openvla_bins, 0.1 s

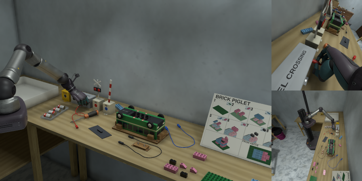R -352 99 2194, 15 78 61, 82 25 -52, 0, tips 18 36 106, 18 58 108, 7 45 63, -10 43 56, -22 42 51. Base. Camera 943, 0 -93 -37

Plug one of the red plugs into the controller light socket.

128 128 128 128 128 128 0 128 124 131 127 132 131 128 128 128 128 128 128 128 128 128 128 128 128
